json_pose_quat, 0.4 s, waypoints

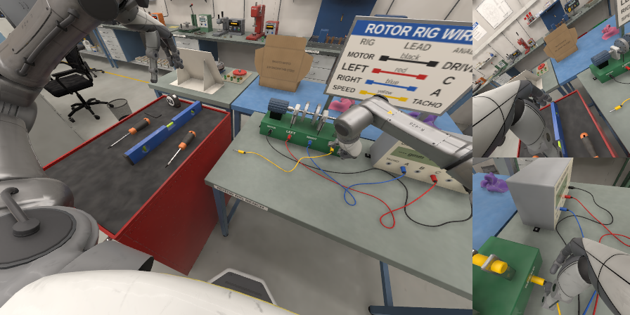R 727 -263 75, 52 24 -82, -16 -92 -37, 7, tips 17 34 122, 18 68 123, 7 46 75, -11 45 67. L 569 362 389, 0 0 -100, -100 0 0, 104, tips 9 10 133, 25 -112 135, 6 -113 135, -11 -113 131. Base. Camera 132 23 565, 65 19 -74, 28 -96 0
{"right": {"position": [0.727, -0.263, 0.075], "rotation": [0.160, -0.945, 0.128, -0.255], "gripper": 0.007, "thumb": [0.017, 0.034, 0.122], "index": [0.018, 0.068, 0.123], "middle": [0.007, 0.046, 0.075], "ring": [-0.011, 0.045, 0.067]}, "left": {"position": [0.569, 0.362, 0.389], "rotation": [0.002, 0.707, -0.707, 0.000], "gripper": 0.104, "thumb": [0.009, 0.010, 0.133], "index": [0.025, -0.112, 0.135], "middle": [0.006, -0.113, 0.135], "ring": [-0.011, -0.113, 0.131]}, "base": [0.000, 0.000, 0.000]}

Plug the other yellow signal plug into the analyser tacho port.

{"right": {"position": [0.685, -0.204, 0.098], "rotation": [0.174, -0.950, -0.057, -0.253], "gripper": 0.009, "thumb": [0.017, 0.033, 0.121], "middle": [0.007, 0.046, 0.079], "ring": [-0.011, 0.044, 0.071]}}
